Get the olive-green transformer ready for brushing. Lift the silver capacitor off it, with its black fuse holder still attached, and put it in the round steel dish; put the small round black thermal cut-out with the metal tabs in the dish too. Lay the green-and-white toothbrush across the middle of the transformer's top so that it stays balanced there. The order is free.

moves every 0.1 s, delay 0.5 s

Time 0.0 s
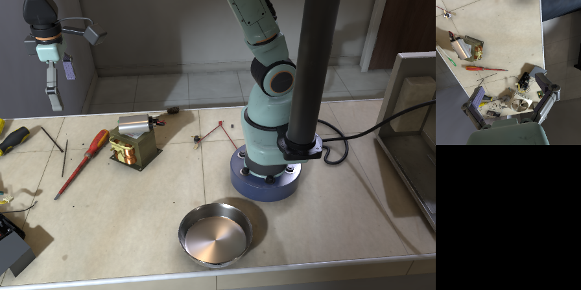C540 R429591399500600500508500400092e494530415

hold
R502504506
R505511516
R509520530500499500500
R512527541
R514532549500498500500
R515534552
R515535553500498500500
R515535552
R515536552
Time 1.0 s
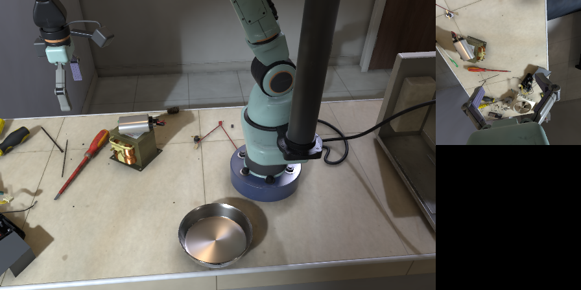C540 R431596405500600500508500400092e496529416

R515538550500499500500
R514539546501498500500
R512540541
R509536531501498500500
R506530519
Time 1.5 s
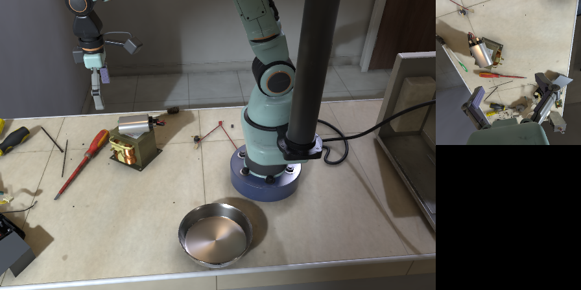C540 R438610427500600500511500401092e498528421

R503520509500499500500
R501511503
hold
hold
hold
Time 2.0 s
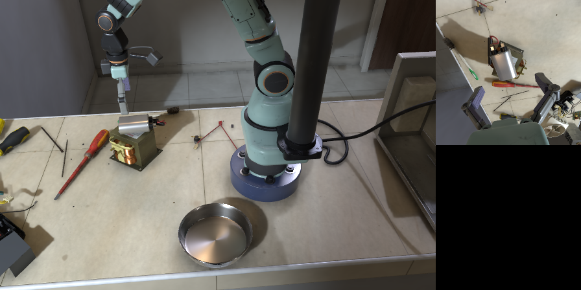C540 R443627445500600500513500401092e490531426

R499509500
R499519501500499500500
R499526501
R500526500
R500523500
R500520500
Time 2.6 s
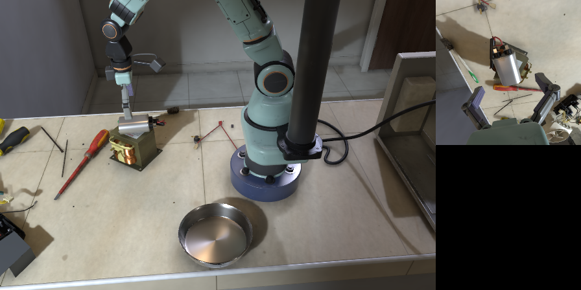C540 R444630446500600500514500401092e488533427

R500514500
hold
hold
R499500500500500500460
R500500500500500500460
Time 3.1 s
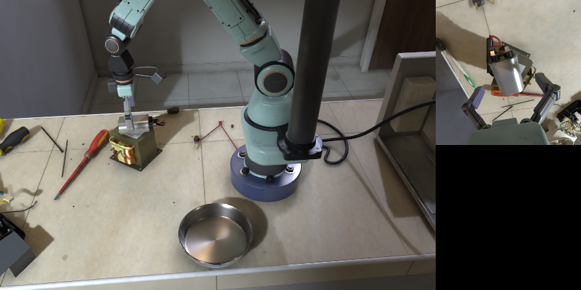C540 R443640446500600500514500401092e481537428

R500500500500500500460
R500500500500500500460
R500499500500500500460
R500500500500500500490
R500498500500500500490
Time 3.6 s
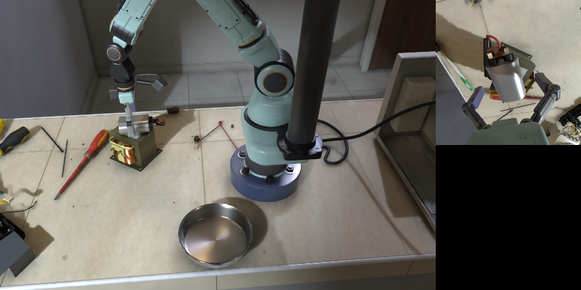C540 R443643446500600500515500401092e480538428

R500489500500500500490
R500478500
R500471500
R499473500
R499482500
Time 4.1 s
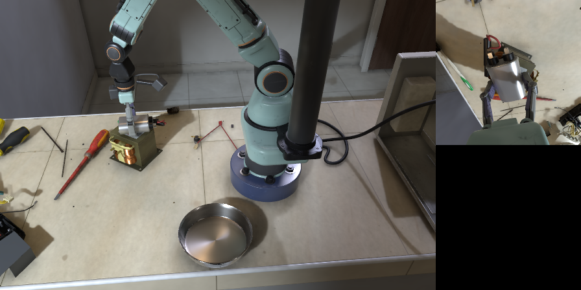C540 R443643446500600500515500401051e480538428

R500491500
hold
hold
hold
R506500488500505500500
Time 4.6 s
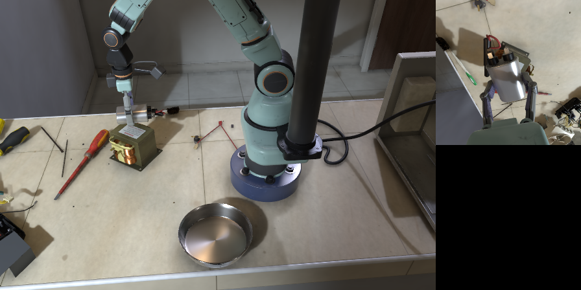C540 R443633446500600500515500401051e486534427

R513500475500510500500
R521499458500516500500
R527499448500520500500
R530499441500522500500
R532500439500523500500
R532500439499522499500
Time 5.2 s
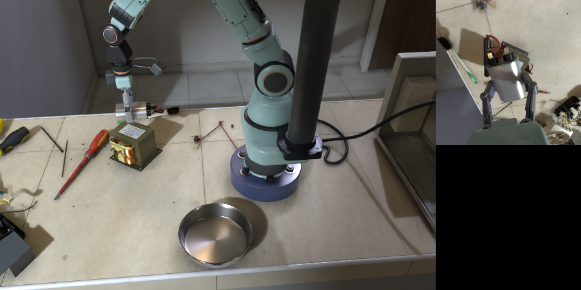C540 R444633445500600500514500401051e487533427

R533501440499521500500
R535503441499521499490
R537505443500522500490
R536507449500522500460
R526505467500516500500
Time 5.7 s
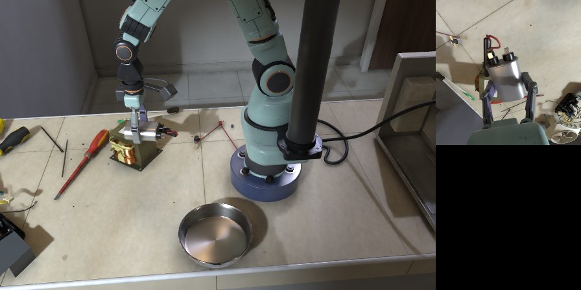C540 R455633421500600501483500402049e497528419

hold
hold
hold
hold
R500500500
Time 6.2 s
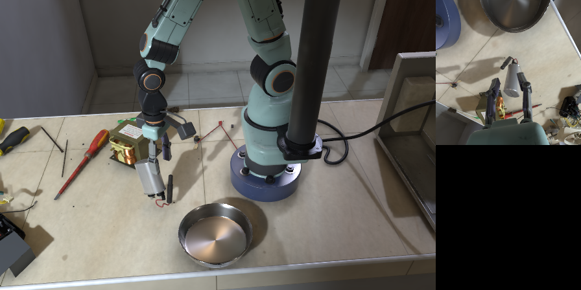C540 R470635397500600500453500412020e502527413

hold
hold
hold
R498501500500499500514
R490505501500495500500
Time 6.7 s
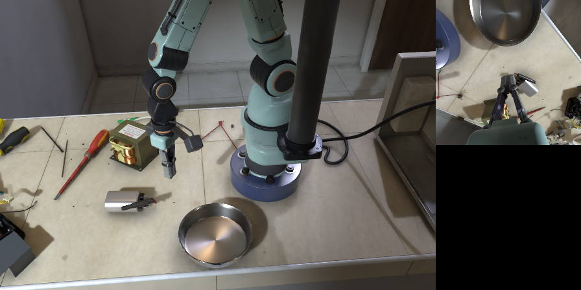C540 R472635395500600500449500414000e503527413

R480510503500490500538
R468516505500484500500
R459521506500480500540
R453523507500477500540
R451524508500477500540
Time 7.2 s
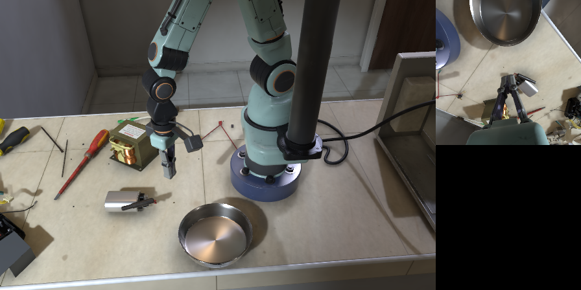C540 R472635395500600500450500413000e502527413

R453523507500477501540
R457522507500479501532
R466517505500483501500
R475513504500488500500
R486507502500493500500
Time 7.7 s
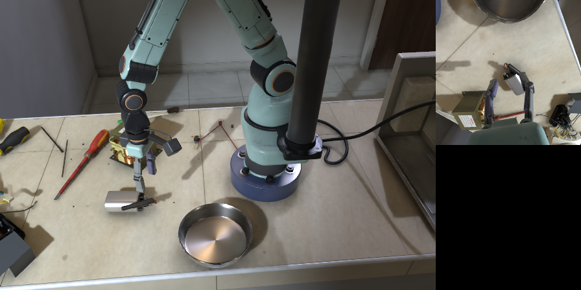C540 R457643397501600500473500404052e490533410

hold
hold
R500500500
hold
R500501500
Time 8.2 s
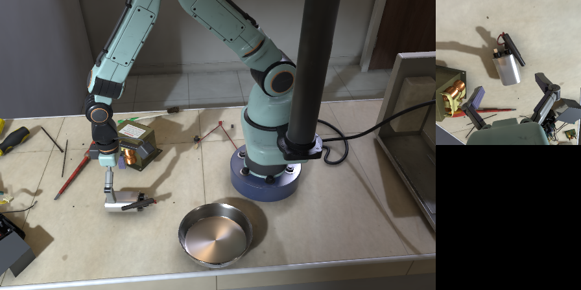C540 R441650400500600500499500400092e477542409

R500509499500501500500
R499517499
R499523499
R500524500500501500500
R500522500
R500520500
R500513500
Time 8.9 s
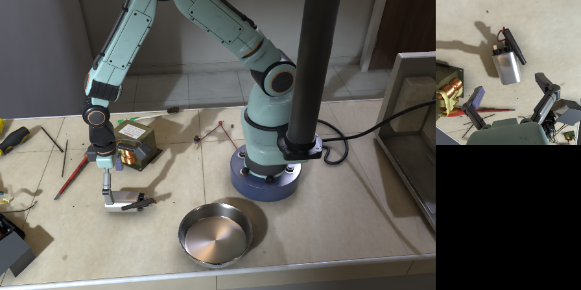C540 R440652400500600500500500400092e475544409

hold
hold
R500500500500500500460
R500500500500500500460
R500500500500500500460
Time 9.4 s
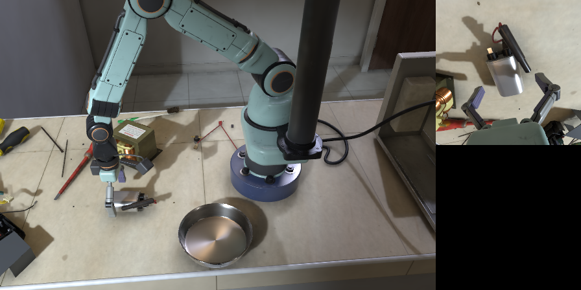C540 R440662400500600500499500400092e469551407

R500500500500500500460
R500500500500500500460
R500500500500500500490
R500498500500500500490
R500489500500500500490
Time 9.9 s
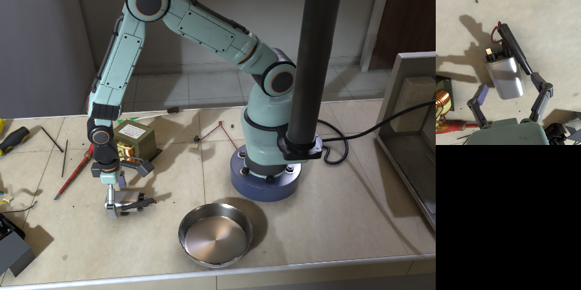C540 R440663400500600500499500400073e469551407

R500478500
R500472500
R500473500
R500482500
hold
R500497500
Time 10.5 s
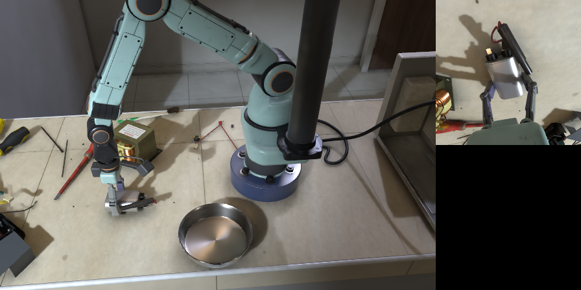C540 R440662400500600500499500400051e469551407

hold
hold
R508492495500496500500
R518484489500491500500
R532477480500485500500
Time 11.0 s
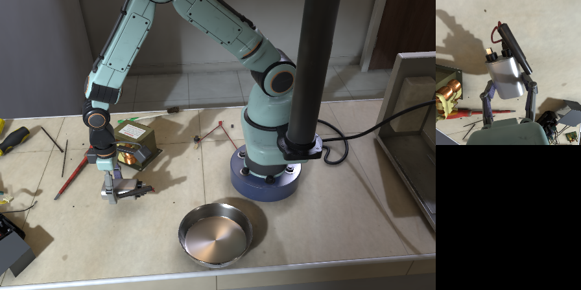C540 R440653400500600500499500400051e475544408

R541475474500482500500
R549479469500480500500
R552485467500479500500
R555493465500478499500
R555497465500479499500
R555500466500480499500
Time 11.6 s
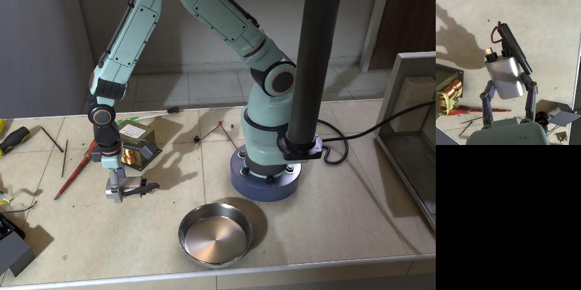C540 R445648397500600500507500400051e479541408

R554502466500481500500
R551508468500480500500
R546514471500479500500
R533523480500480499500
R520528488499483499500
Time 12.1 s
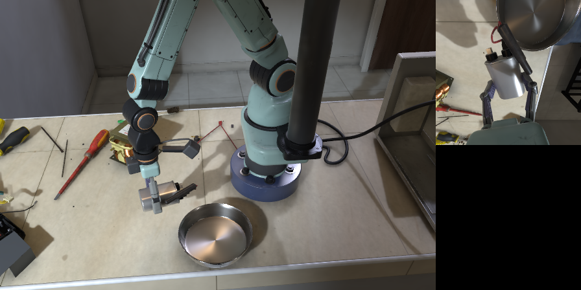C540 R469643381500600500540500408051e494533402

R509530495500489499500
R504528498
R501522499
R500516500
R499509500
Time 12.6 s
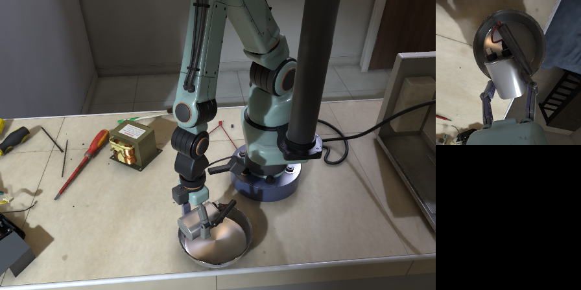C540 R488648369500600500565500424051e496536392

hold
hold
hold
R500501500500500500515
hold
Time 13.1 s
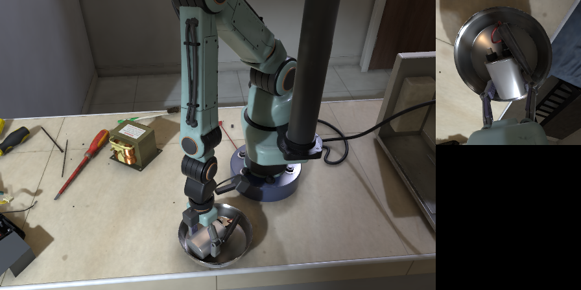C540 R489658368500600500570500429051e491542386

hold
hold
hold
hold
R500492500
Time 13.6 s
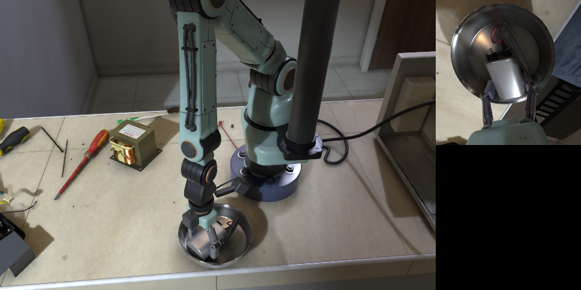C540 R489659368500600500570500429053e490543385

R500478500
R499466503500504500497
R496460507500511500500
R489465518500518500493
R481473532500521500500
R473484546500523500496
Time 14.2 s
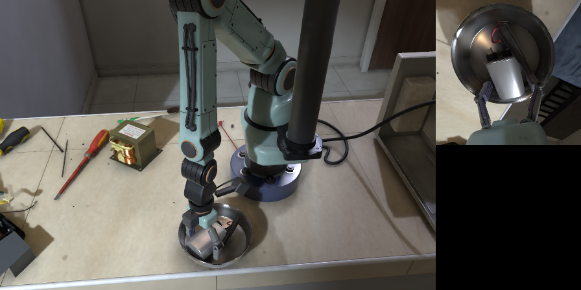C540 R489657368500600500570500429066e492542387

R468493555500523500500
R466499559500523500496
R466502561500523501500
R470502563500523500497
R475502564501524500500
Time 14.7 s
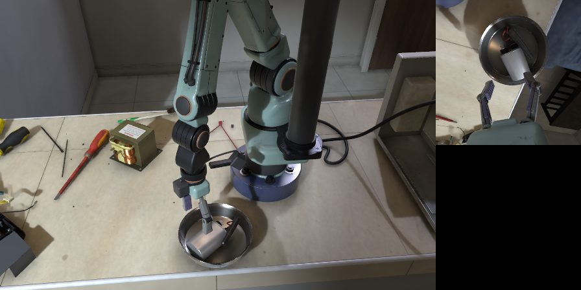C540 R484643377500600500552500415055e498531401

R482502564500524500496
R489503563501524500500
R496503562500524500496
R504503562501524499500
R511503562500524499496
